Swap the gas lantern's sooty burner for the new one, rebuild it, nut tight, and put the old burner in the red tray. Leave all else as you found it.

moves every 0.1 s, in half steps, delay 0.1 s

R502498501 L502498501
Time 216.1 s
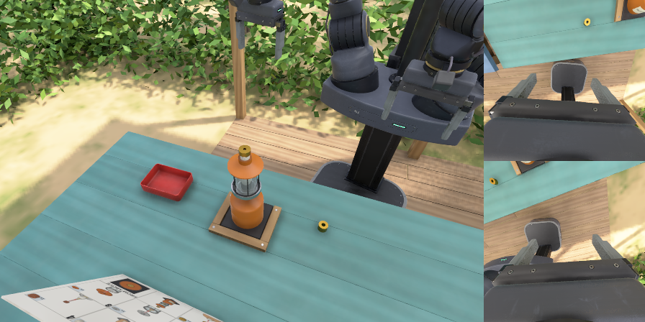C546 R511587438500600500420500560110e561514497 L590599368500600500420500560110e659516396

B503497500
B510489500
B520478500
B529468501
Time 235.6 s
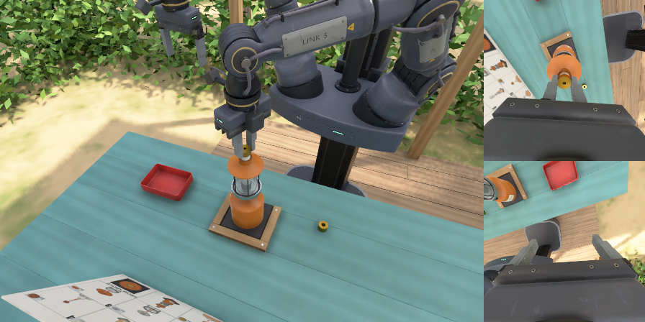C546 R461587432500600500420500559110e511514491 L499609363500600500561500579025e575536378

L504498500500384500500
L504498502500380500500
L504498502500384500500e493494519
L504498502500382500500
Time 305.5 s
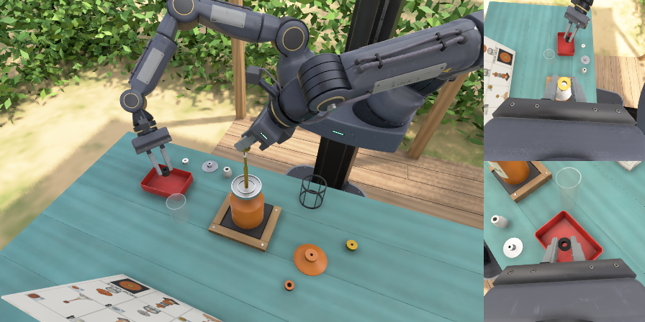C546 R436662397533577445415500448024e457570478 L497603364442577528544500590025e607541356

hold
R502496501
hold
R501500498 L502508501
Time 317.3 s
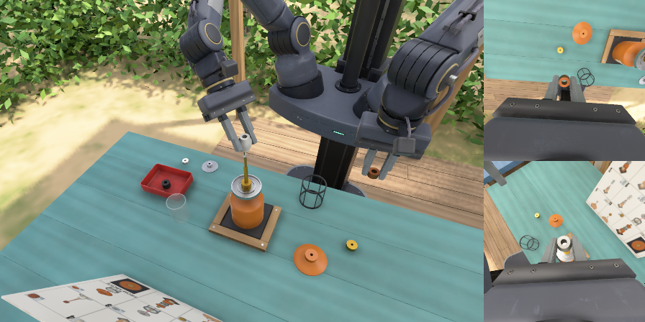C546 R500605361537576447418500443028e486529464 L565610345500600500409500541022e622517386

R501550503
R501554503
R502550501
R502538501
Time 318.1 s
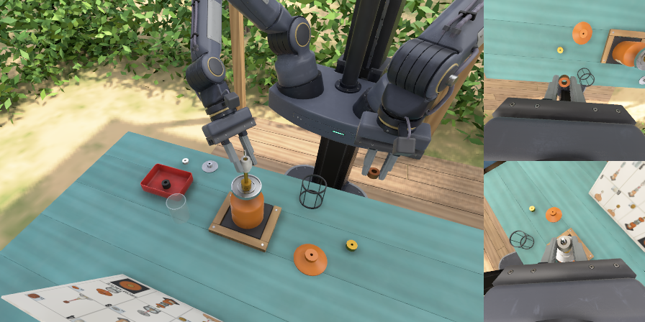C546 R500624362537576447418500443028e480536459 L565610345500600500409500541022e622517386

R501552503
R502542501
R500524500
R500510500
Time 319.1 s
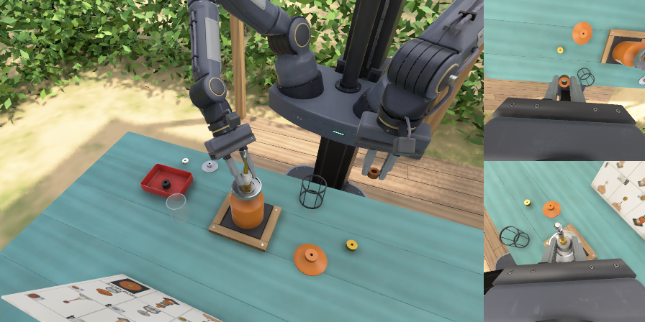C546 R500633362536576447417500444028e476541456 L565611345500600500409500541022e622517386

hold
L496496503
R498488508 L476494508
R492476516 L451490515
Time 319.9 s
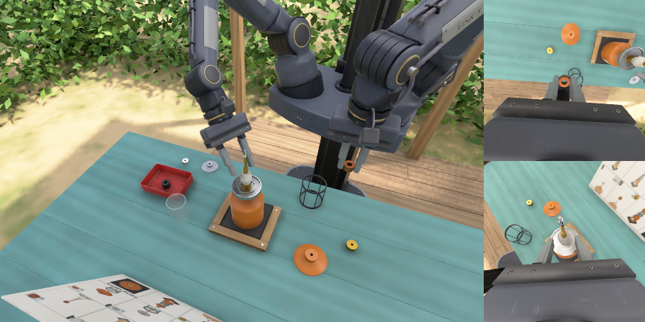C546 R496625367536576447417500444042e479535465 L547607350500600500409500541021e610519382

R463486519511502506500 L398482531
R447520502520506510500 L398484531
R432546492527508514500 L399488529
R421556491530510516500 L398490531
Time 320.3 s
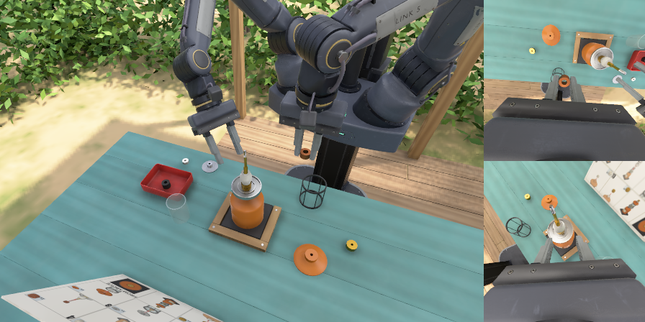C546 R487624370531583453416501446060e480535461 L525604356500600500409500541021e594524381

R417558491532512517500 L400496532
R416560493534514517500 L403504531
R419560492533514519500 L422512525
R419564492533512519500 L443514518
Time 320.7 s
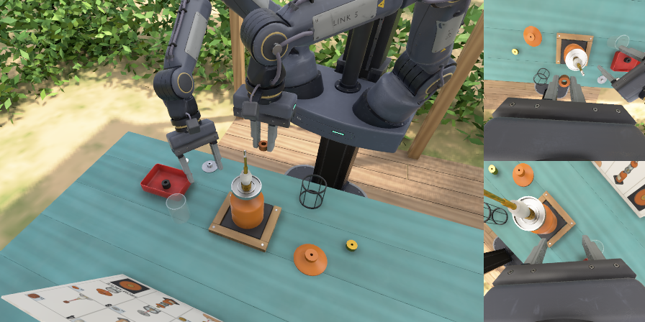C546 R469637368518594472411503454070e481542446 L504604362500600500409500541021e577531383

R422566494533512519500 L473508509
R430564495531512518500 L494502503
R445556497526510516500
R462542499520506510500
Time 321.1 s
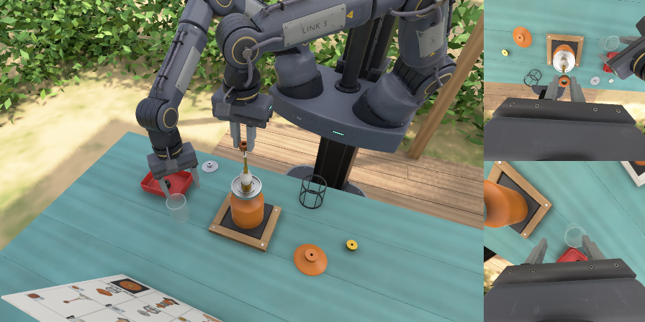C546 R453651366504600494407501462070e482555430 L499606363500600500409500541021e574533383

R482522500511504506500
hold
R504498502499500502500
R504498502
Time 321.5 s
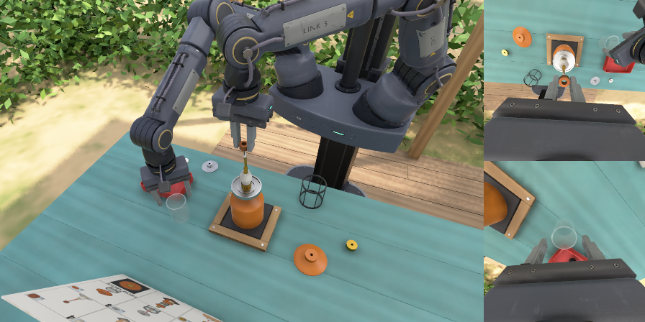C546 R449655366500600500406500465070e483559427 L499606363500600500409500541021e574533383

hold
hold
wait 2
L504498500
hold
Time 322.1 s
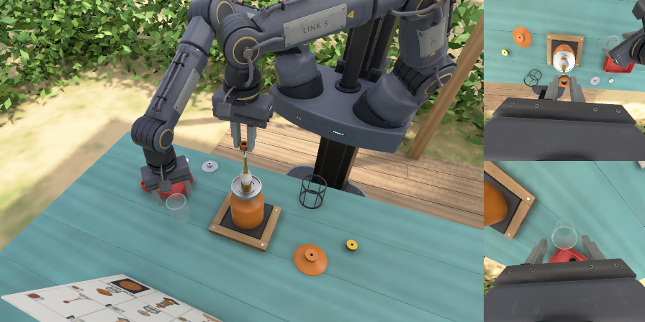C546 R450655366500600500407500464070e483559427 L499606363500600500409500541021e574533383

hold
hold
R502502501 L502508501
R502508501 L502522501
R501514503 L502544501
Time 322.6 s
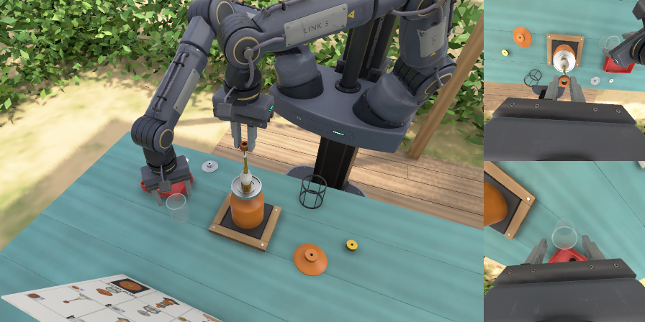C546 R450655366500600500407500464070e483560427 L499607363500600500409500541021e574534383

R499514502 L504556502
R502514501 L504558502e490518484
R502514501 L502548501
R504514502 L502538501
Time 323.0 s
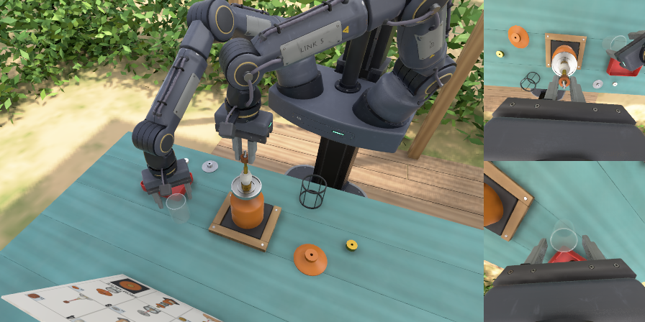C546 R449659366500600500407500464070e482561426 L499618363500600500409500541021e572536380

R502512501 L502530501
R502508501 L504526502
R502506501 L504522502
L503514499
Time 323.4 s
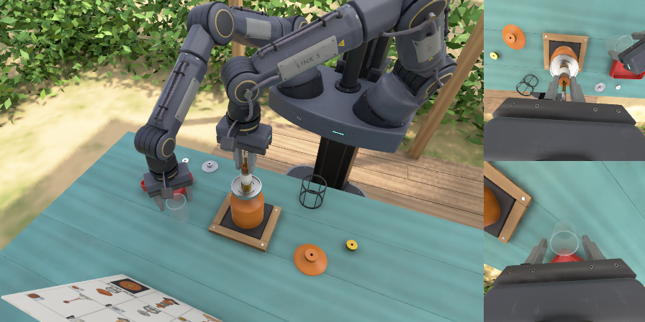C546 R449661366500600500407500464070e482563426 L499625363500600500409500541021e571538380

hold
L502498501
R502498501
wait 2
R502498501500500500481 L502498501500500500513
hold
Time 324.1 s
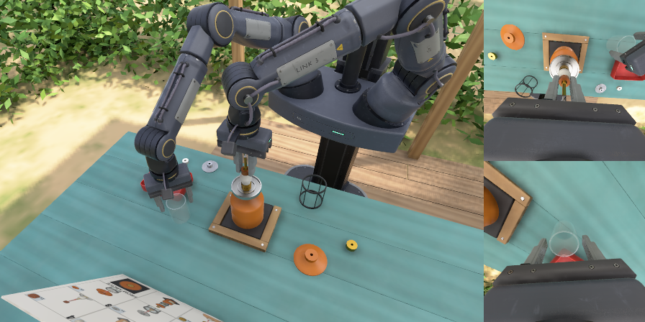C546 R449662366500600500407500464070e482563426 L499626363500600500409500541021e571538379

hold
hold
hold
hold
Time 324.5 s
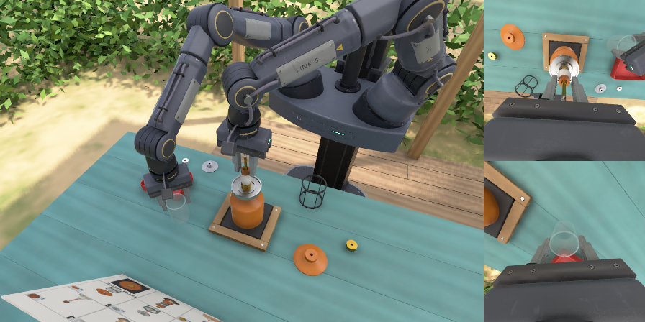C546 R449662366500600500407500464055e482563426 L499626363500600500409500541034e570538379

R504490502 L504488502
R504476502 L504468502
R502458501 L502442501
R502446501 L502422501
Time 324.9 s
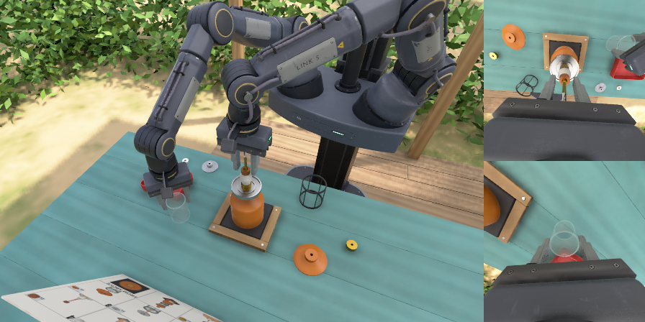C546 R449660366500600500407500464055e482562426 L499623363500600500409500541034e571537380

R504448500500502500500 L502410501
R507458499500504500500 L504410502
R511464501500508500500 L518432505500500500540
R515458501500512500500 L544466511500500500540
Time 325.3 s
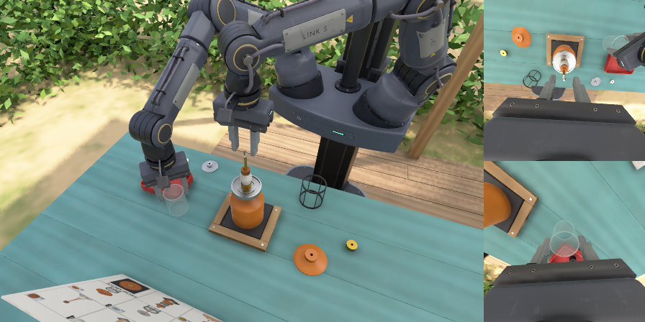C546 R450650366500600500406500466055e484555429 L499604363500600500409500541034e576532383

R527436500500516500500 L567498519500500500540
R539412498500524500500 L582526524500500500540
R547396497500528500500 L586548525500500500532
R553394498500530500500 L581560522
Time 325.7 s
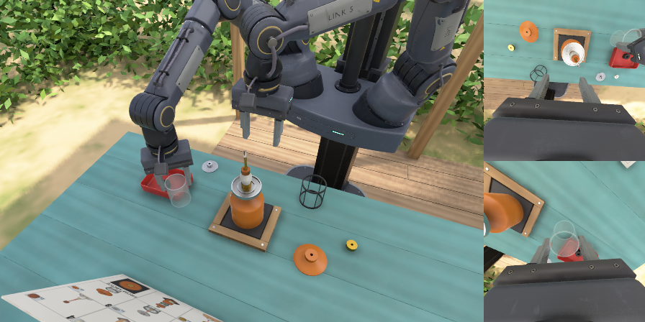C546 R456635366500600500402500480055e489545432 L513606367500600500409500541074e588524384

R556392497500530500500 L577568522
R557398498502530501500 L570570521
R560400497501530498500 L568576522
R564404497501530498500 L562578519
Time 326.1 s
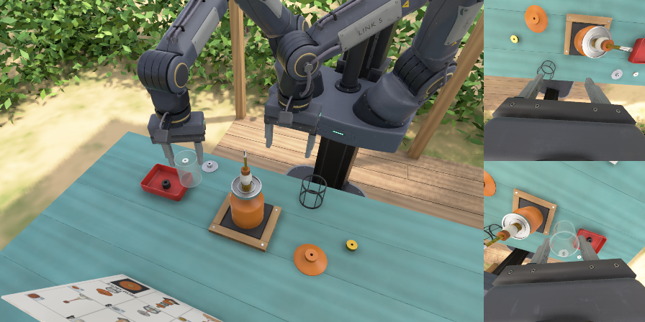C546 R467614365500600500400500502055e498534436 L528620372500600500409500541084e595522384

R569406497500530500500 L561580518
R576408497500530500500 L557582516e493512483
R586420495500530500500 L553586519e482518479
R595440495500528500500 L548588516
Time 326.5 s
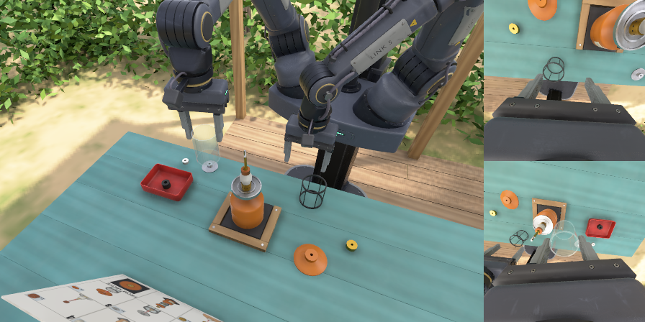C546 R480597364500600500402500521055e505528439 L539635375500600500409500541084e595522382

R589468497500526500500 L541582512
R566504498500520500500 L528562510
R538518500501514498500 L517538507
R518514500
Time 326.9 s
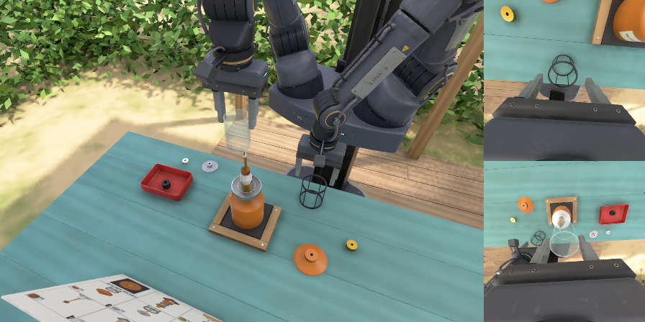C546 R498590363500600500408500540055e514524440 L548653378500600500409500541084e588527379

hold
L501498503
hold
hold
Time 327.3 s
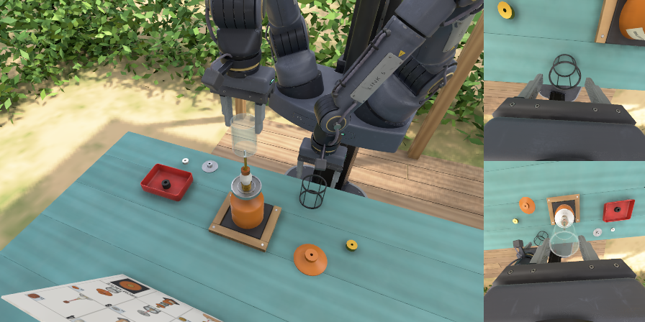C546 R499592363500600500409500541055e514524440 L548654378500600500409500541084e587528379

hold
L499500502
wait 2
L500498500
hold
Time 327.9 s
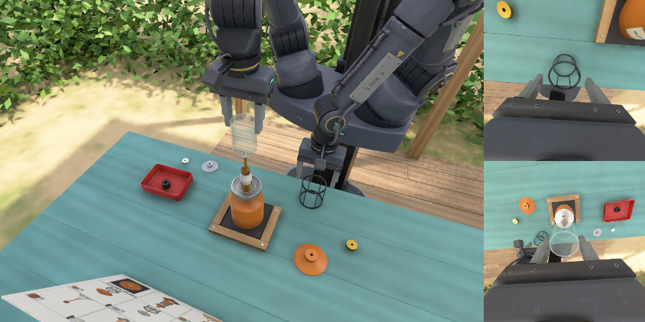C546 R499592363500600500409500541055e514524440 L548654378500600500409500541084e587528379

hold
R501508503 L501502503
R501520503 L501504503
R501538503 L502506501
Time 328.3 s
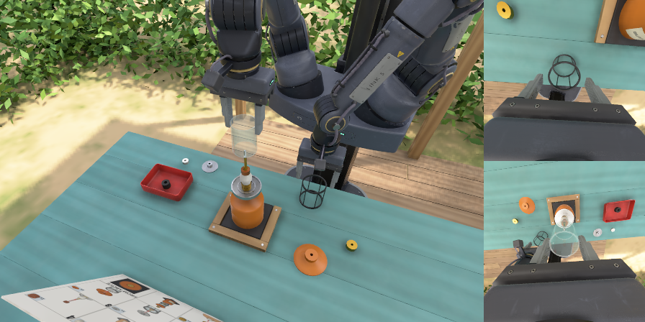C546 R499594363500600500409500541055e514524440 L548655378500600500409500541084e587528379

R501554503 L500508500
R501562503 L500510500
R502564501 L501510503
R502562501 L501510503
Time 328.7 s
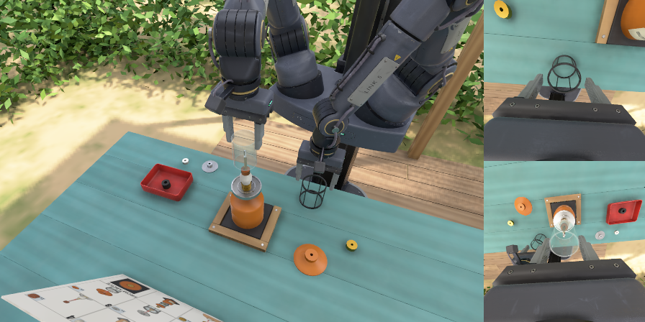C546 R499606363500600500409500541055e513526438 L548657378500600500409500541084e585529379

R501562503 L501510503
R501562503e503514481 L500508500
R502560501e502514479 L502506501
R502546501 L502506501
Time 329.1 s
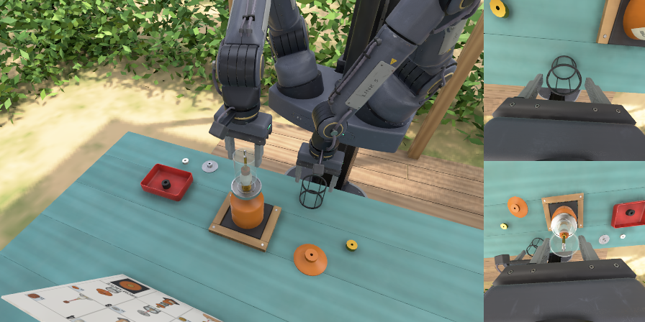C546 R499619363500600500409500541055e513529434 L548659378500600500409500541084e583530378

R501534503 L501506503
R501522503 L501506503
R502516501 L502504501
R502508501 L502502501
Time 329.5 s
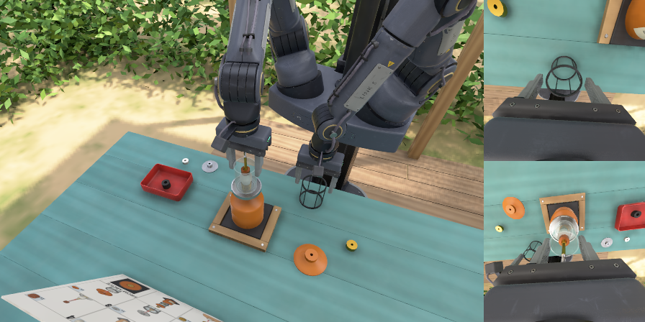C546 R499625363500600500409500541055e512530432 L548660378500600500409500541084e582531378

hold
R501498503
hold
R501498503499500502513 L501498503500500500481
hold
R502498501
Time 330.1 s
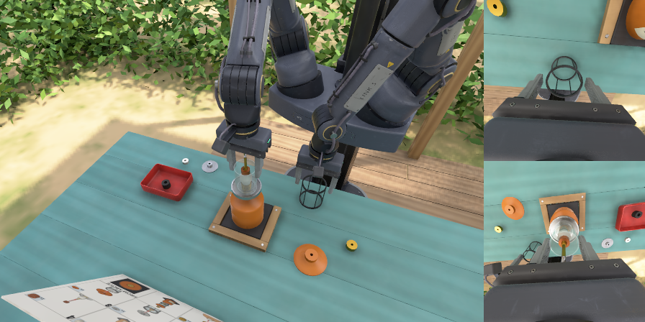C546 R499626363500600500409500541055e512530432 L548660378500600500409500541084e582531378

hold
L500500500
hold
R501496503 L502496501
R501478503 L502484501
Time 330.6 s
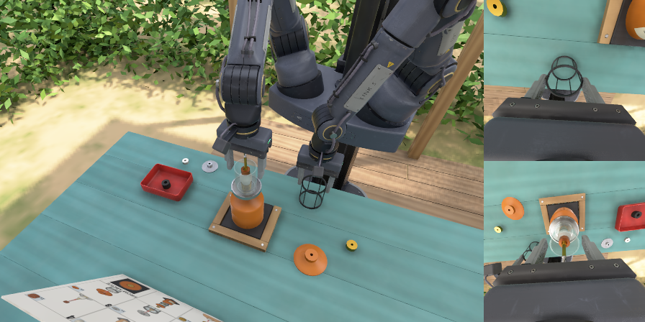C546 R499626363500600500409500541068e512530432 L548660378500600500409500541069e582531378

R502456501 L502468501
R502432501 L501454503
R502416501 L501448503
R501410503 L497460501
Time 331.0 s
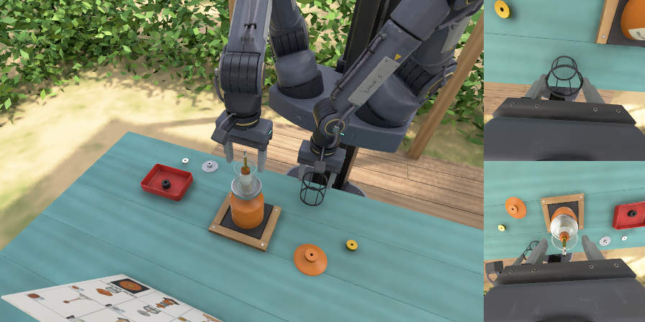C546 R499615363500600500409500541068e513527436 L548653378500600500409500541069e589526380

R503420508500500500464 L496478500
R507458531 L492486498
R508500558 L488482498
R500536579 L483476498
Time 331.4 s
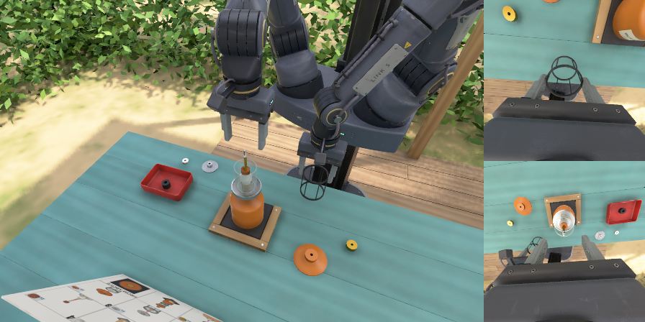C546 R500603367500600500409500541060e514522443 L546648377500600500409500541069e591525380

R488554584 L481472497
R477568583 L476462494
R468576578 L472450492
R464578569 L468440492
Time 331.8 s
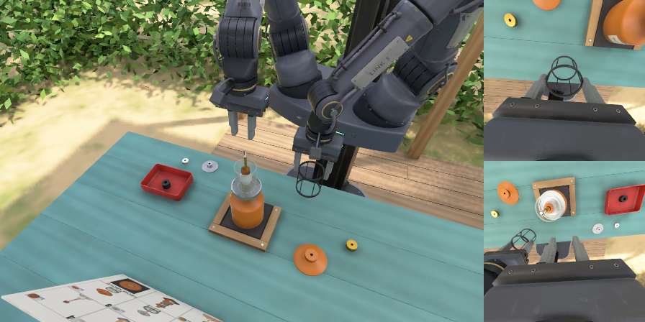C546 R496616384500600500409500541032e510519452 L542642376500600500409500541069e594523382

R461580563 L464430491
R458582559 L459420488
R457582557 L458414490
R455586556 L456404489
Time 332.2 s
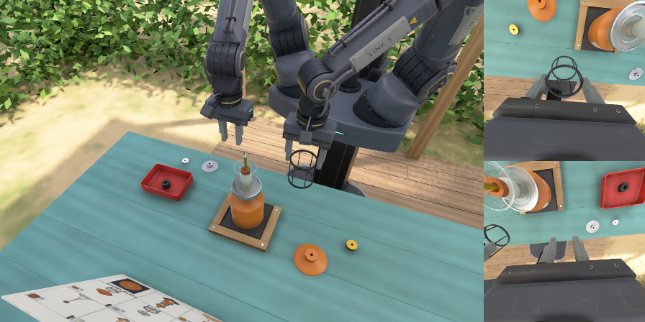C546 R488633397500600500409500541032e504522452 L534627373500600500409500541069e597521384

R455586553 L455398488
R454588550500500500500 L451394486
R453586548 L448396487
R453586543 L445402485
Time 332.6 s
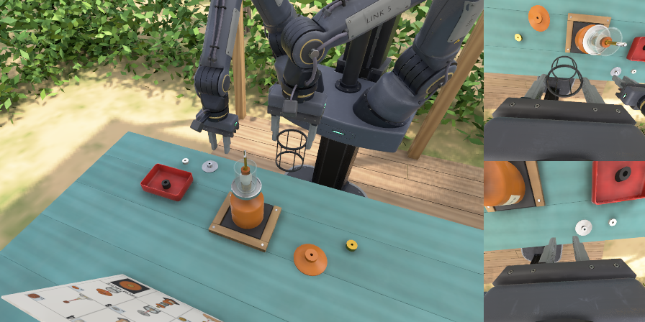C546 R478651407500600500409500541032e495529447 L524605371500600500409500541069e596520386

R454582541 L437410483
R462572534 L422430477
R474550525 L414458475
R486526513 L423490478
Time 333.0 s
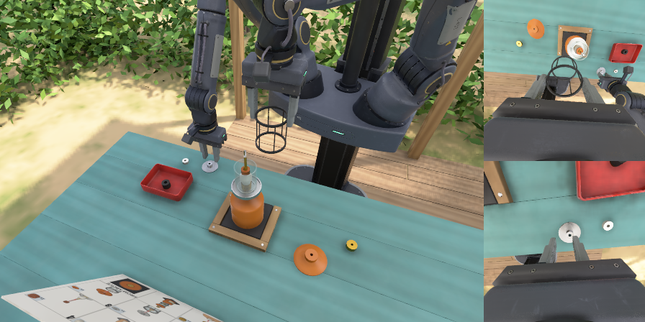C546 R470666414500600500409500541032e487537444 L511590367500600500409500541069e587523386

L443514484
L473516491
hold
hold
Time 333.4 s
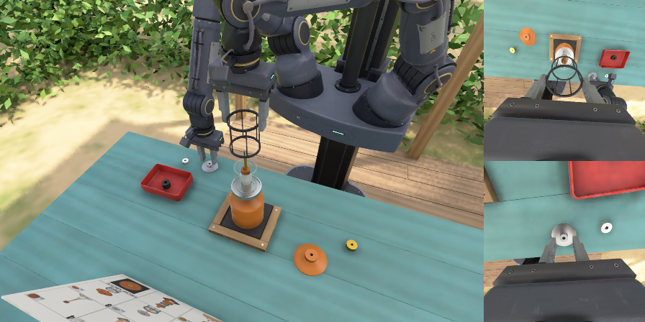C546 R467670416500600500409500541032e485539444 L499590363500600500409500541069e574531385

hold
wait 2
R501498498
L504498500
R503498499
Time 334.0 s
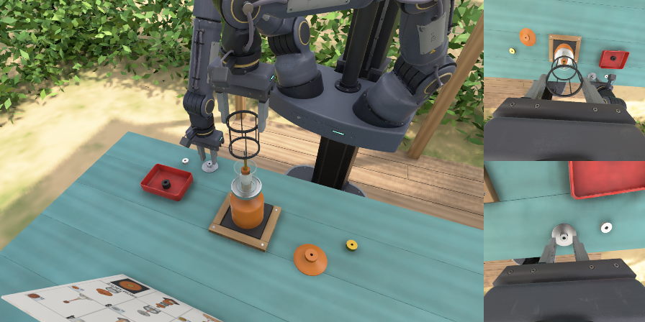C546 R467670416500600500409500541032e485539444 L499590363500600500409500541069e575531385

hold
hold
hold
R502502501 L504508502
R502504501 L503520504
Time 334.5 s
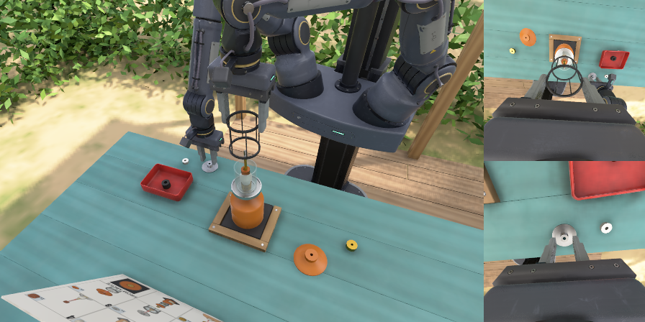C546 R468670416500600500409500541032e485540443 L499591363500600500409500541069e575531385

R502506501 L502538501e497510487
R502506501 L502552501
R503508499 L503562499
R503508499 L504562502
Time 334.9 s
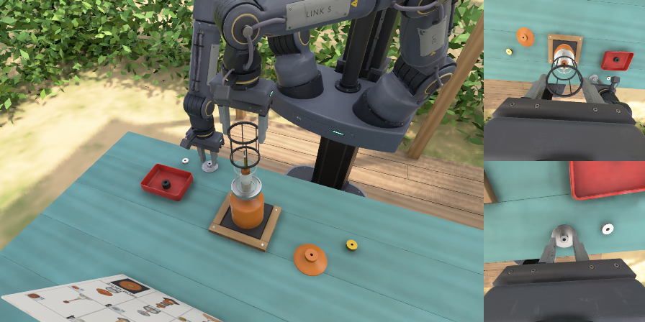C546 R467672415500600500409500541032e484541443 L499601363500600500409500541069e575533383

R502508501 L504564502
R501506503 L502564501
R502506501 L502564501
R502506501 L502558501
